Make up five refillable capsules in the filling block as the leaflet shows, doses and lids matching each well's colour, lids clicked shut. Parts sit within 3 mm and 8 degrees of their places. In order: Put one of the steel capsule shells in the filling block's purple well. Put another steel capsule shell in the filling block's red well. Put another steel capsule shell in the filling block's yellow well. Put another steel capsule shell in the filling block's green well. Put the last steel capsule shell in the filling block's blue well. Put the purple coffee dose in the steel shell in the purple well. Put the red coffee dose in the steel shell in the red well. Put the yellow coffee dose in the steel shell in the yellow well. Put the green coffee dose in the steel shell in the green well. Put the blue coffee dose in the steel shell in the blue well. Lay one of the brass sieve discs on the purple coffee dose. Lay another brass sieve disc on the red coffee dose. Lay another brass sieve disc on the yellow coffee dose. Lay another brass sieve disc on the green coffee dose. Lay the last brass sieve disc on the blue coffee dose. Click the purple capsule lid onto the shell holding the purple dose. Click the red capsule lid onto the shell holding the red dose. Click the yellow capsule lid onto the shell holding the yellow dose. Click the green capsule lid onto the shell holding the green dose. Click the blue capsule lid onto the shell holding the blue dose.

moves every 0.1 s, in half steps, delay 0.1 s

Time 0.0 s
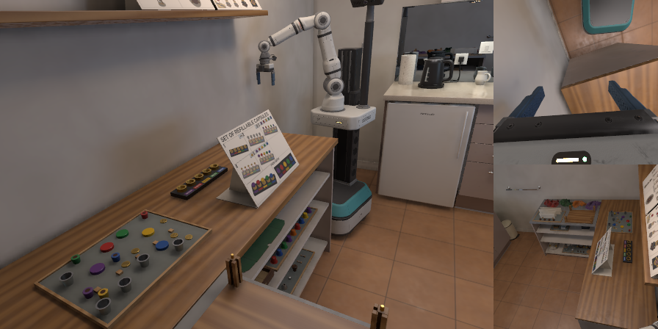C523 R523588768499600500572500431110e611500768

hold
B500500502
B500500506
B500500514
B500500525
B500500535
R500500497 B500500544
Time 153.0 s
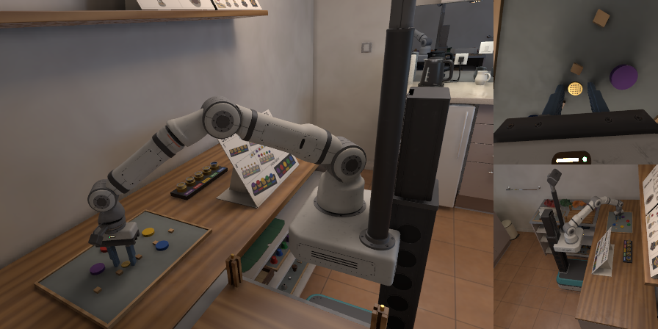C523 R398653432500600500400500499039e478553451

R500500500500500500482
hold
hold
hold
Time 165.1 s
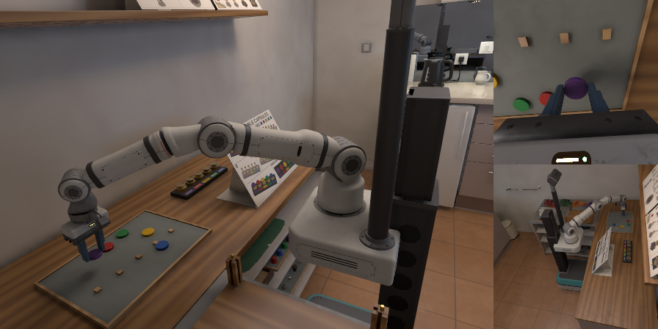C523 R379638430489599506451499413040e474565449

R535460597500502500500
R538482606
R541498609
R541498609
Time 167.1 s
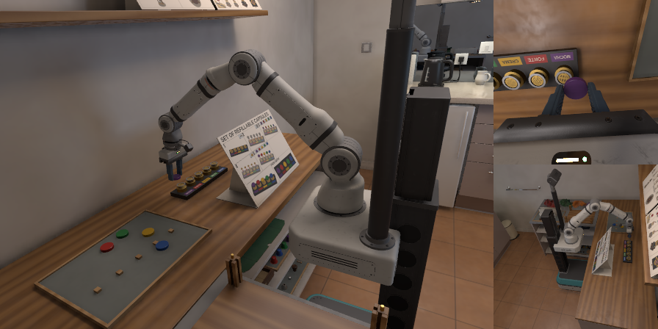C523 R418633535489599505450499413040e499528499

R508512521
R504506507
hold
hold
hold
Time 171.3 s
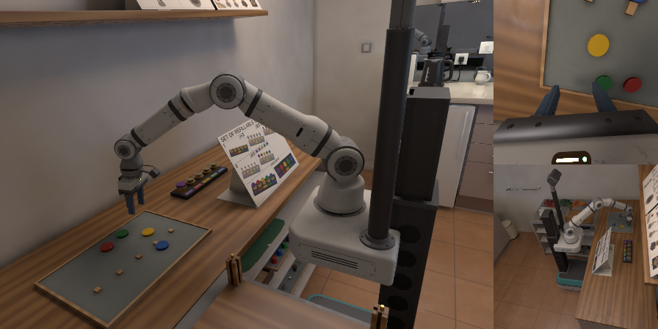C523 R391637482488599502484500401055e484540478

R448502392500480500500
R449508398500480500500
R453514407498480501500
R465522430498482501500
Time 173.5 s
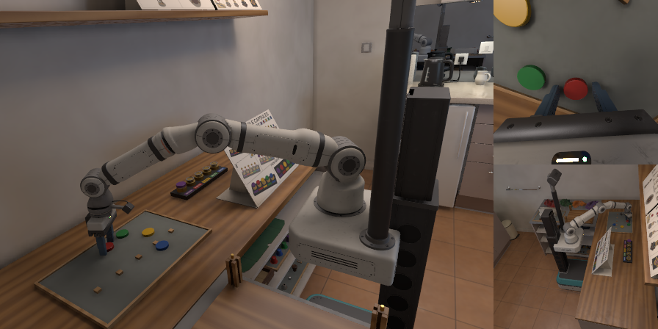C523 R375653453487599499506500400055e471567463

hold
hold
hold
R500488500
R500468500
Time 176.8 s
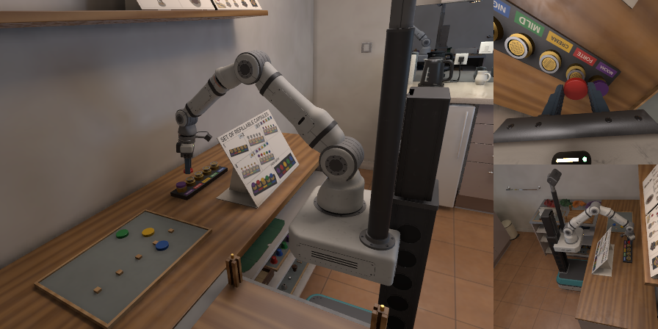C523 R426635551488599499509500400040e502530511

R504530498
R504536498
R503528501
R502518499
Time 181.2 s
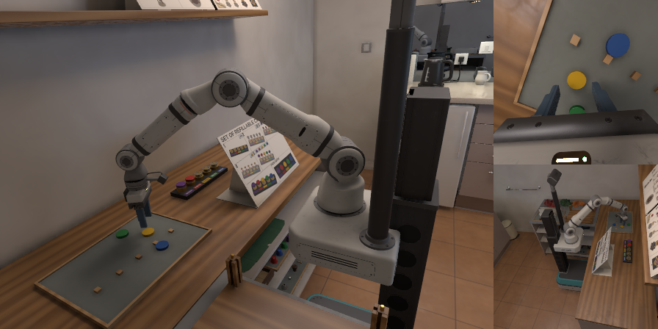C523 R404642470500600500507500400054e486537471

R500500500
hold
hold
R499520503
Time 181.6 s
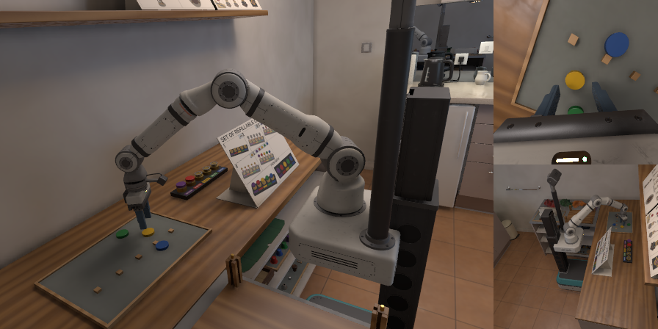C523 R404643469499600500507500400054e485538471

R499540503
R499548503
R498540501
R500528500
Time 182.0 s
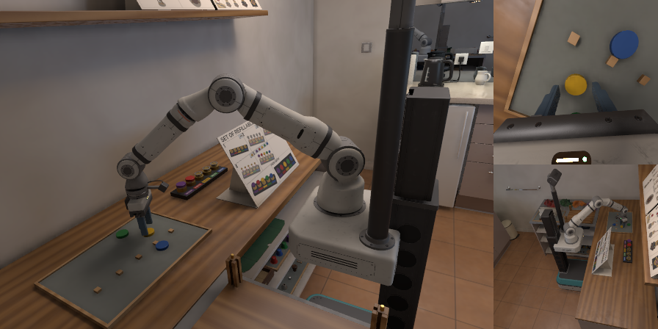C523 R404650470500600500507500400054e483541471

R500520500
R500510500
hold
hold
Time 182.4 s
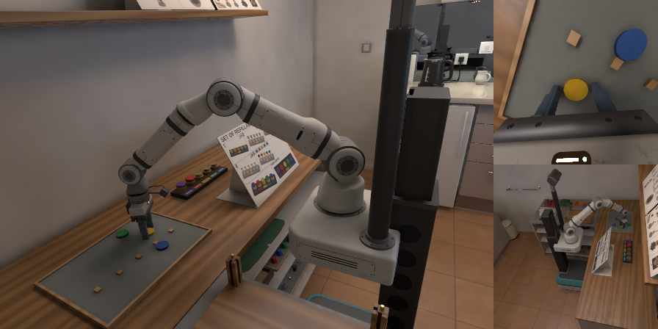C523 R403653470499600500507500400054e481543471

R500500500500500500475
hold
hold
hold
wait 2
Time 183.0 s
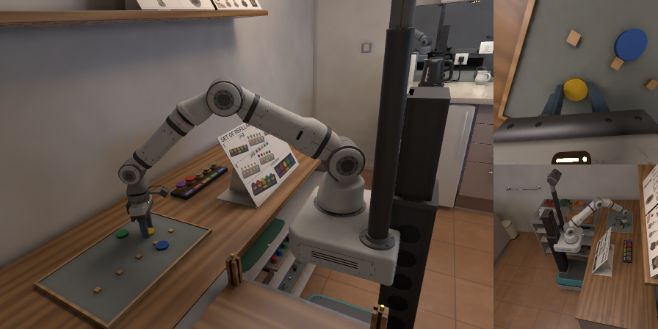C523 R403653470500600500507500400040e481544471

R500488500
R500468500
R502440504
R505416511
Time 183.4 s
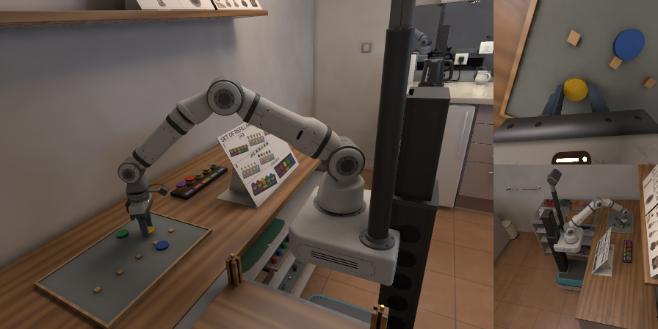C523 R403651470500600500507500400039e482542471

R513408534
R521420563
R530448590
R533476606
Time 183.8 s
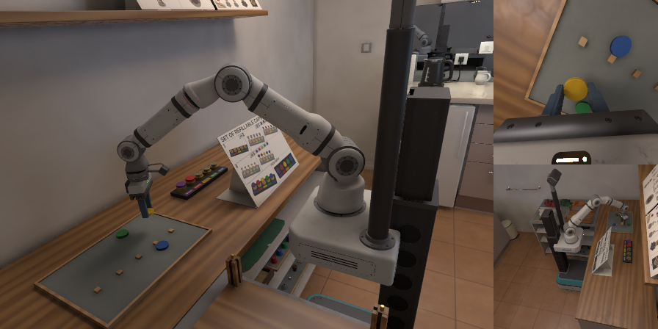C523 R406635476499600500507500400039e489533474

R537494614
R538498615500498500500
R538500615
R537500614
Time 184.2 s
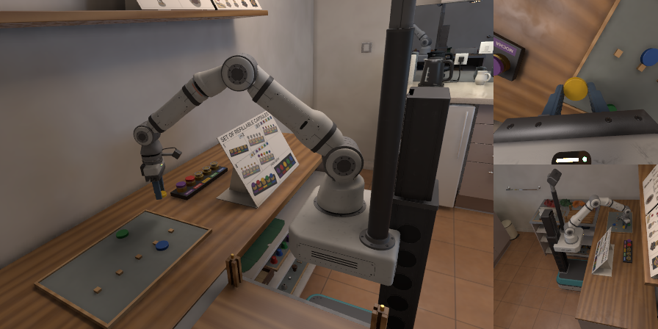C523 R413632498499600499507500400039e494529485

R537500614
R537500614
R537500614502498499500
R537500614
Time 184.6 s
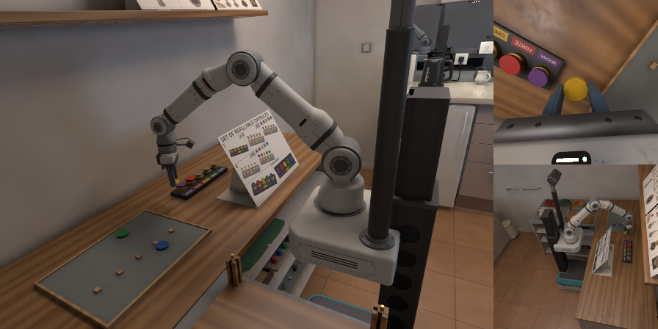C523 R420631521499600499508499400039e498528496

R537500614
R538500615
R536502612
R532506605
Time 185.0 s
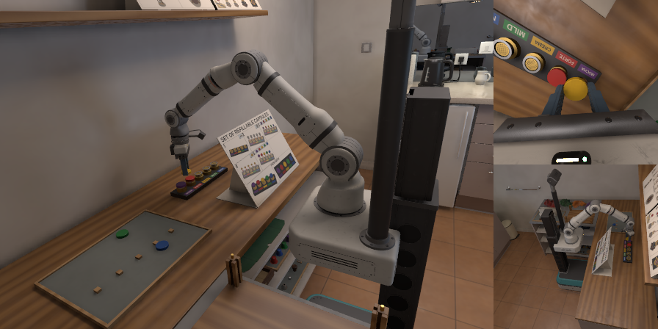C523 R427632544500600500509500400039e501529506

R528512587
R521518563500498500500
R513516536
R505510515
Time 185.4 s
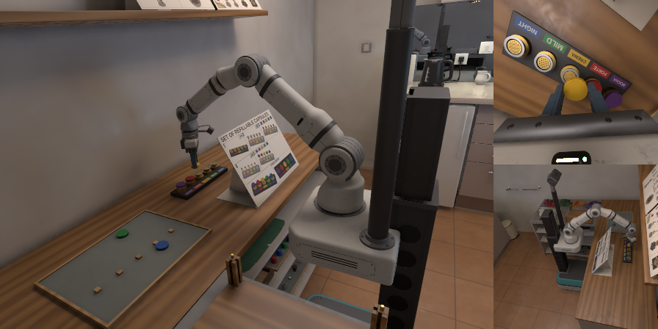C523 R433634562500600500509500400039e502533516

hold
hold
hold
R499514498
R501528497
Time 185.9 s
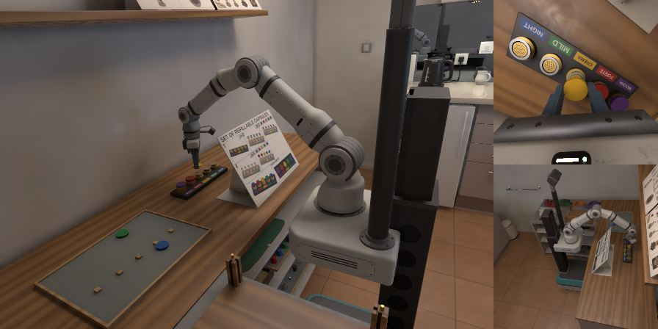C523 R434635564500600500510500400039e502534517

R502534499
R502528499
R500520500
R500514500
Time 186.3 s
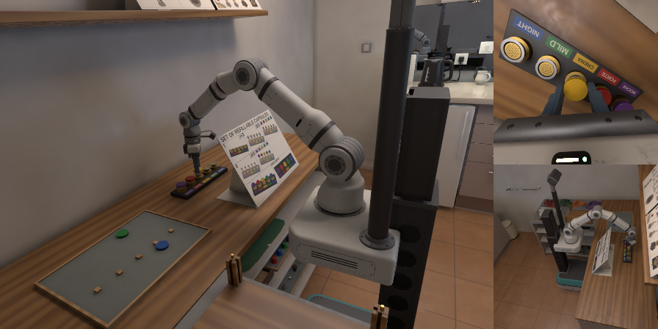C523 R434641564500600500510500400039e501536518

R500512500
R502514499
R502518499
R500522500
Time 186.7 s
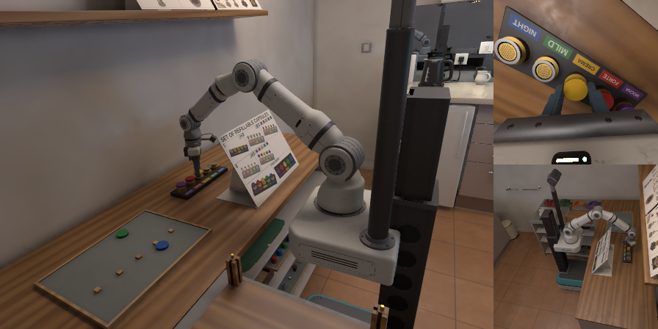C523 R434644564500600500510500400039e500537518

R500526500
R500532500
R500532500
hold
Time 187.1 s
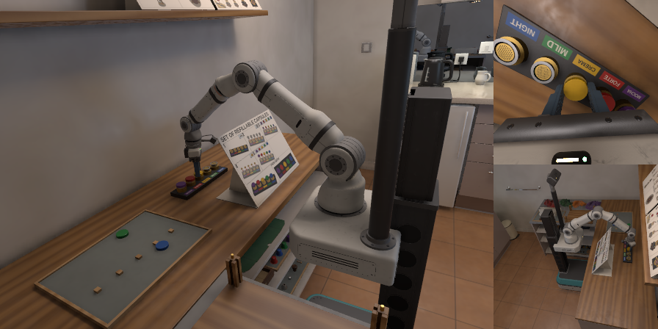C523 R434645564499600500510500400040e499538519

hold
R502512499
R502498499499500498510
R502496499499500498507
hold
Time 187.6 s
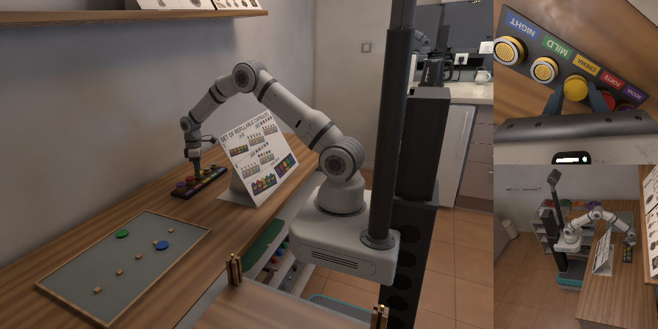C523 R434645564499600500510500400041e500538518

R500496500
R500494500
R499480498
R496464491
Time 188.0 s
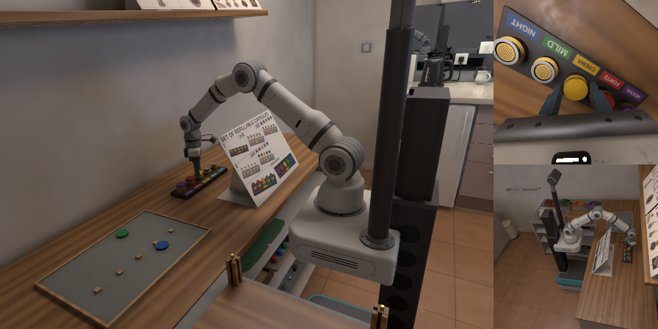C523 R434644564500600500510500400046e500538518

R482462469500502500500
R468474440500502500508
R452488414
R445494400500502500500
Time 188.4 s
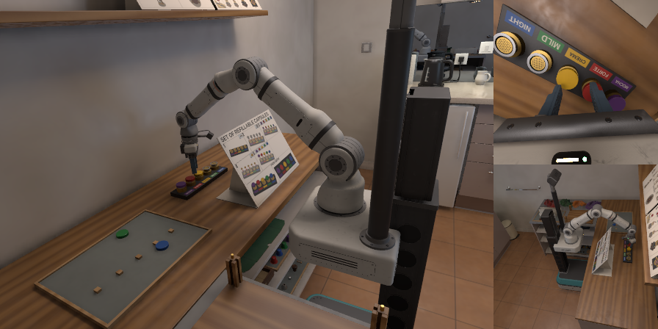C523 R431638558500600500509500400046e500535514

R441498395
R440498394500502500500
R443500395500502500500
R443500395500502500500
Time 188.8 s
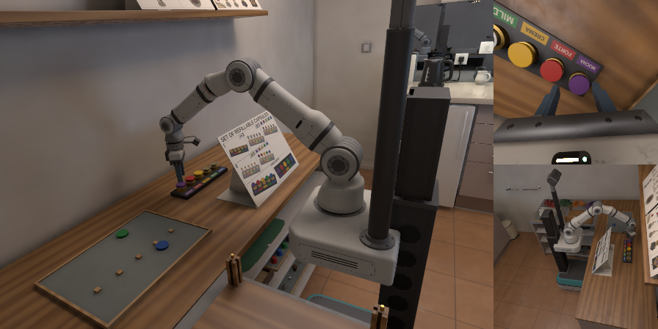C523 R419637537500600500508500400054e494535504

R441500395500504500500
R440500394
R441500395498502501500
R443500395498502501500
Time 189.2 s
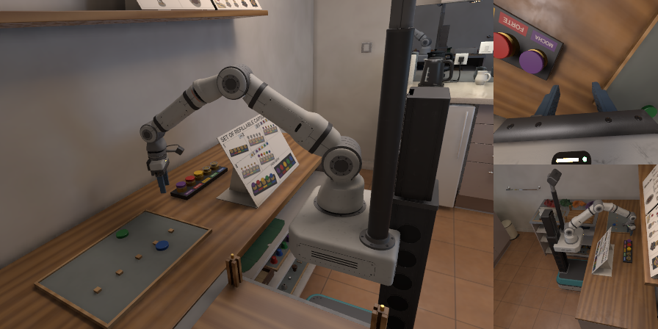C523 R407637516500600501505501400054e488538494

R441500395
R440500394500502500500
R441500395500502500500
R443502396
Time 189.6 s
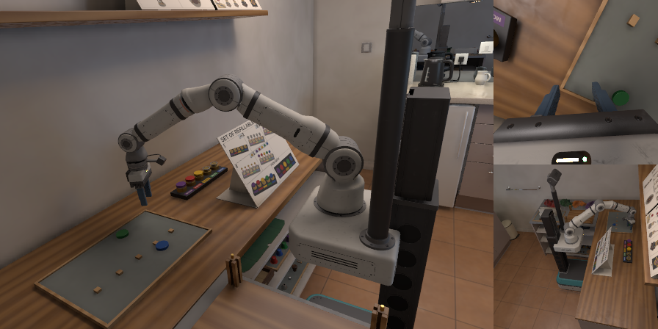C523 R396637495500600500504500400054e481545484

R445508400498504501500
R450514409
R461522432
R477526458
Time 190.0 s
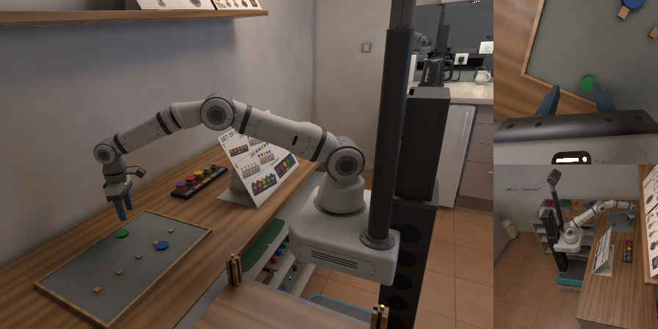C523 R385639475500600500502500400054e474556474

R488520481501500502500
hold
hold
hold
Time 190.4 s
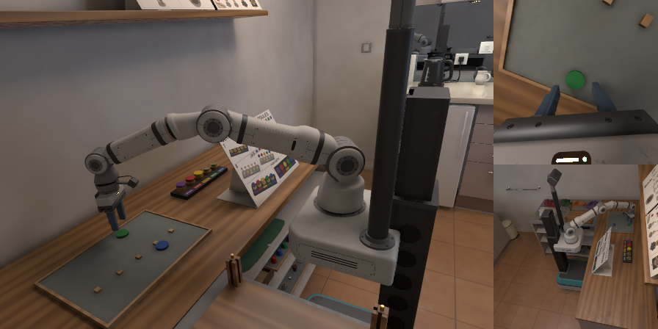C523 R381642469500600500502500400054e472562471

hold
hold
R500520500
R499540503
R499548503
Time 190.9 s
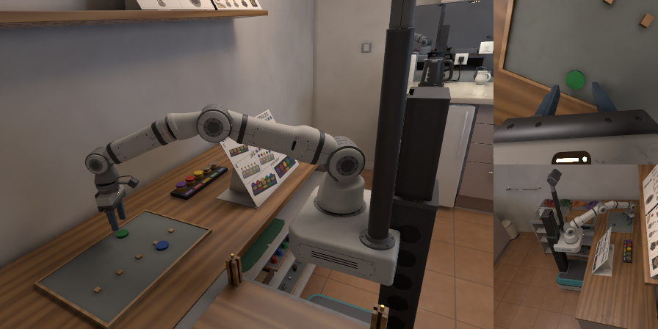C523 R381643470499600500502500400054e472562471

R498538501
R500528500
R502520499
R500510500
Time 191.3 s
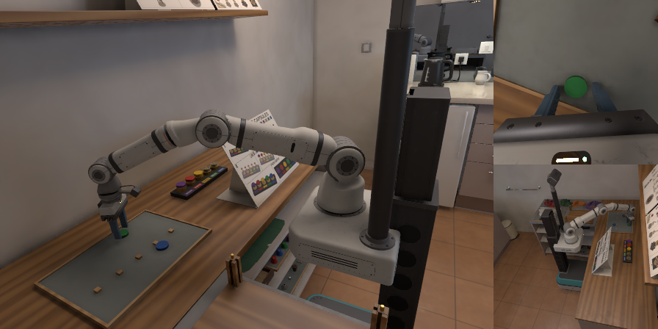C523 R381652470500600500502500400054e470567471

hold
hold
R500498500500500500475
hold
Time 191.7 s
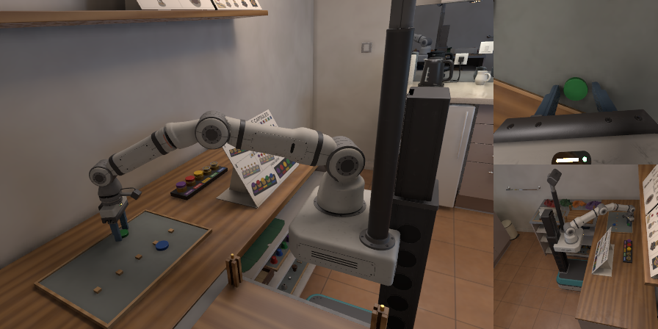C523 R381653470500600500502500400054e470567471

hold
hold
hold
hold
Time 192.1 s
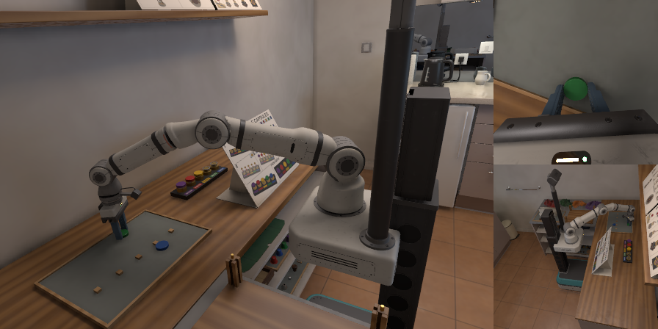C523 R381653470500600500502500400040e470567471

R500496500
R500480500
R501456502500502500500
R505426506500504500500
R512410519500506500500
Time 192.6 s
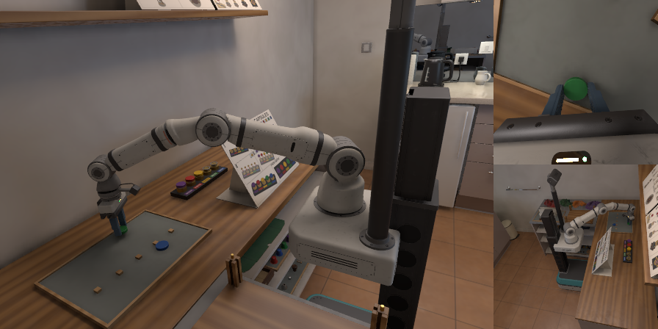C523 R381647470500600500501500400039e471565471

R525414546500508500500
R542434571499512498500
R553462592499514498500
R557484601500514500500
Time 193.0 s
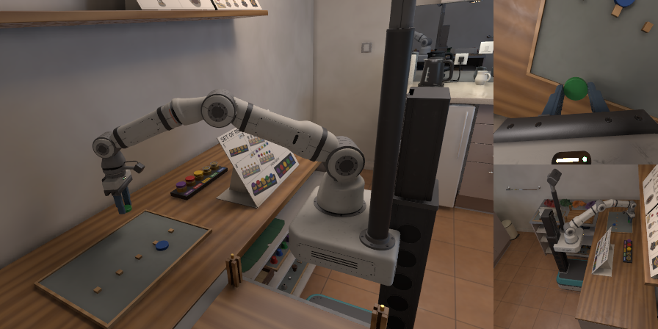C523 R387632480500600500494500400039e476552475

R559498605500512500500
R559498605500512500500
R559498605502514499500
R559500605502514499500
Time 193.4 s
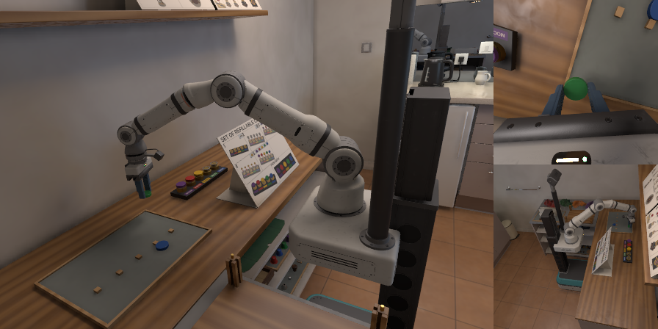C523 R399631501499600499485499401039e484541485

R561500604500514500500
R559500605500514500500
R559498605500514500500
R559500605501512497500
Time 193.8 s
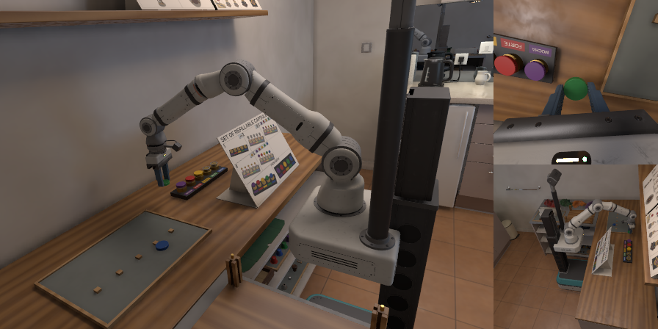C523 R411631522499600500476499403039e491535495

R559500605501512497500
R559500605502512499500
R558498603500514500500
R560500602500514500500
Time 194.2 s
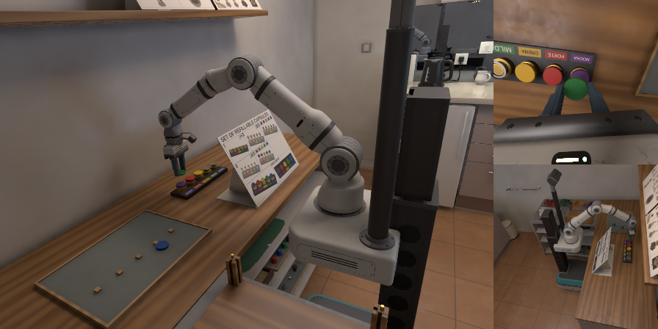C523 R422632543500600500468500405039e497532505

R559500605500514500500
R558502603500514500500
R557504599500514500500
R552510590502512499500
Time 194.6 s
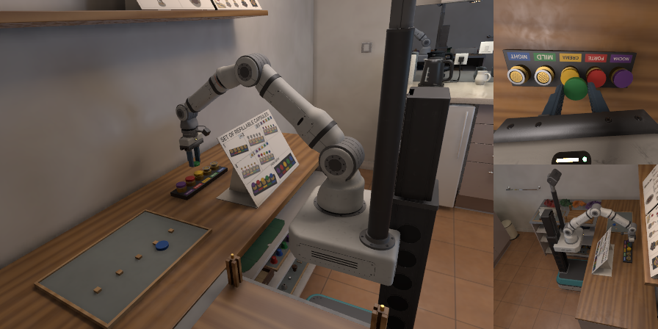C523 R434632564499600499458499409039e502532515

R540516570502510499500
R525518546502508499500
R511512521
hold
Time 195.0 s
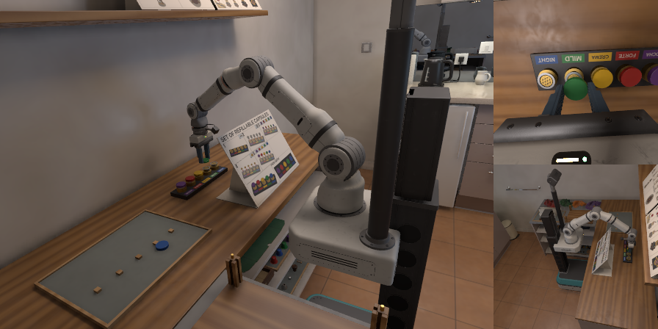C523 R441635576500600500453500412039e505535523

R500500500
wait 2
R502514499
R504526498
R504532498
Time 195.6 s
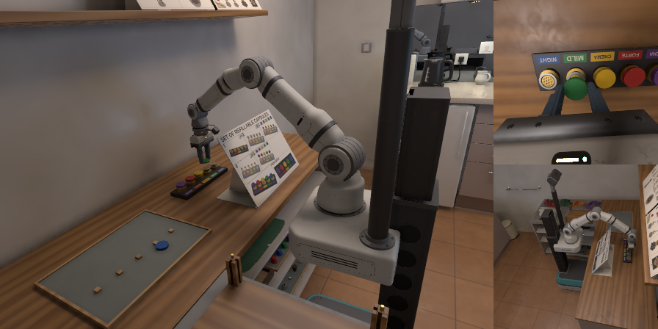C523 R441636577500600500452500412039e505536523

R500526500
R500520500
R500516500
R500512500
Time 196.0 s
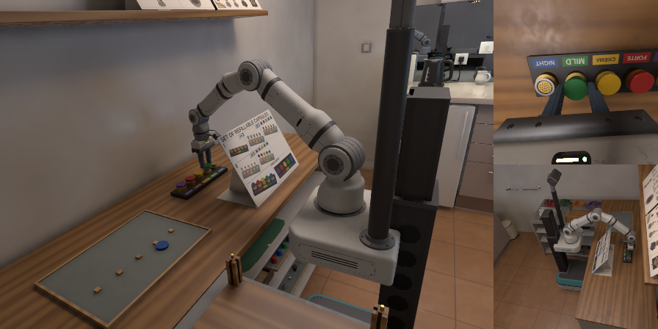C523 R442641576500600500452500412039e504538524

R500512500
R500518500
R502522499
R502526499
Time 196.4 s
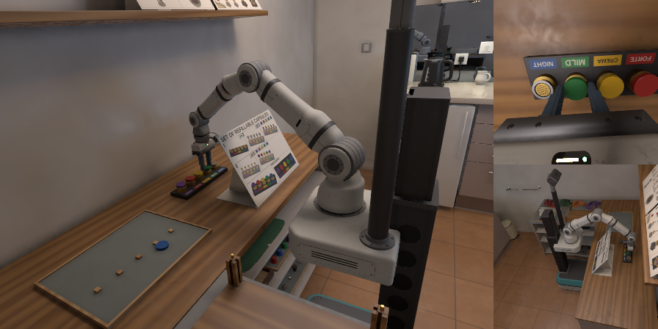C523 R442644577500600500452500412039e503539525

R502534499
hold
R502532499
hold
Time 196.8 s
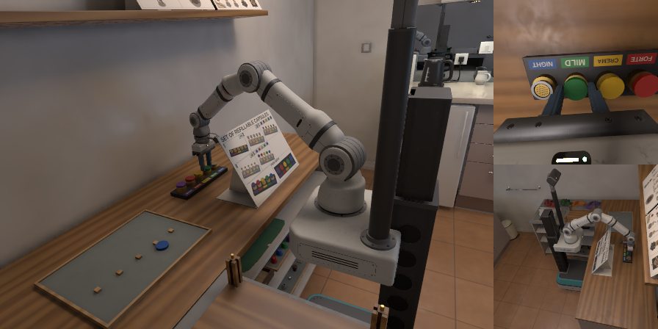C523 R441645576499600501452500412040e503539525

hold
R502512499
R502498499497500499510
R502494499499500498507
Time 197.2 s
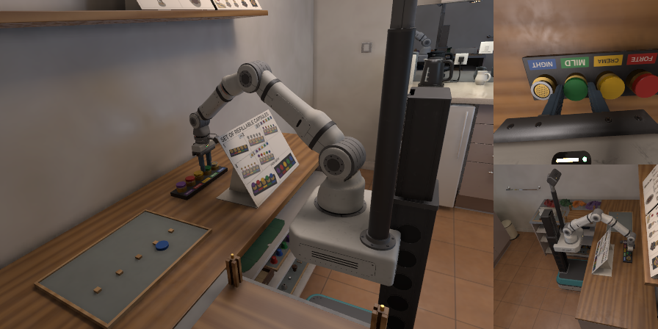C523 R441645576499600500452500412040e503539525

hold
R500496500500500500500
R500496500
R499480498
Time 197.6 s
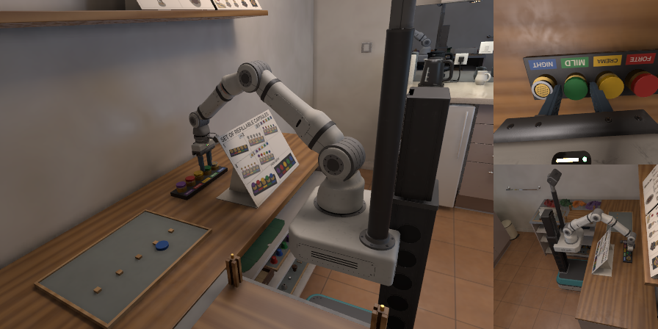C523 R442644576500600500452500412047e503539525

R498466492
R490464467
R484476437500500500508
R474488408
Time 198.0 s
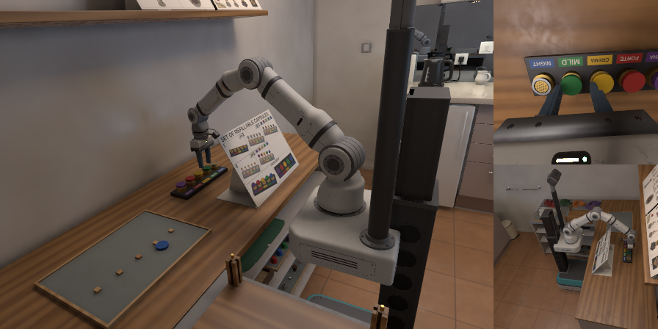C523 R441639572500600500452500412047e504536523

R469494395
R468498388
R468500386
R468500386
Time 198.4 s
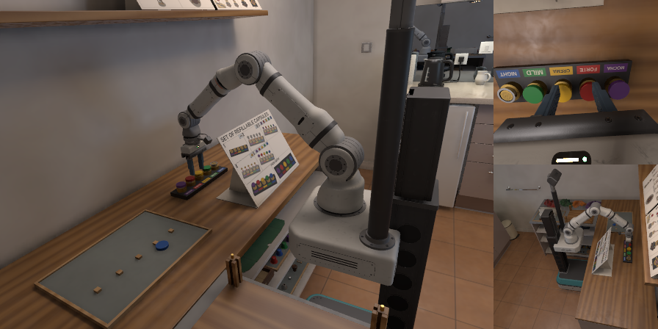C523 R434637551499600500452500412055e503530512

R469500386
R472498386
R476498385
R478500386
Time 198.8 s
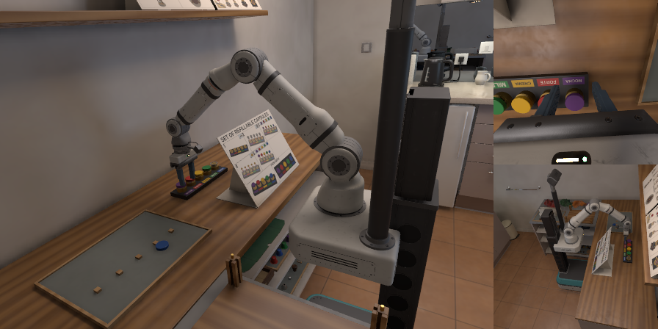C523 R428637529499600500452500412055e500527501

R478500386
R482500384
R484500383
R486498384
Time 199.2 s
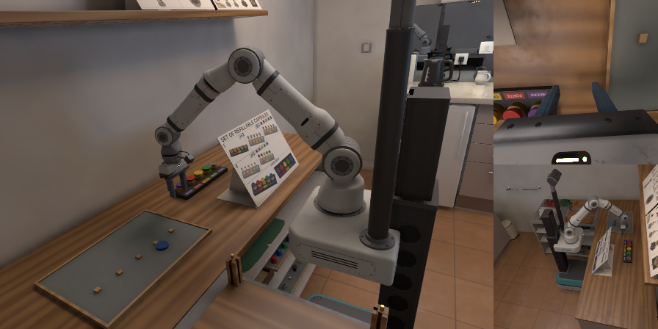C523 R424638505499600500452500412055e498525490

R489498385
R493500383500502500500
R494500382
R494500382
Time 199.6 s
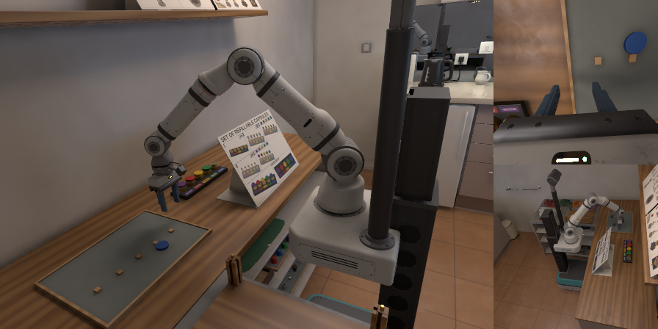C523 R422638482500600500452500413055e498524478

R493502385
R494508391
R495514402
R497522428
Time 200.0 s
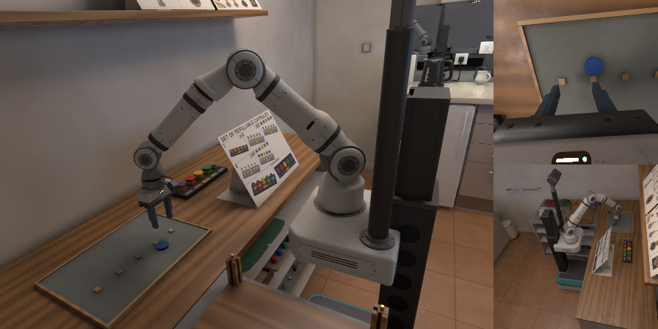C523 R421638459499600500451500413055e497525467

R497526454
R498518479
hold
hold
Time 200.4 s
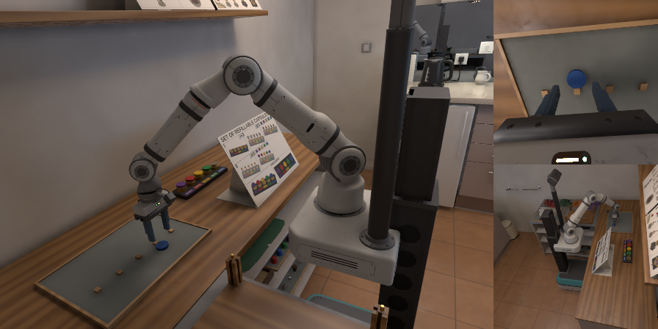C523 R420642451500600500451500413055e494528462

hold
hold
R500522500
R499542498
R499550498
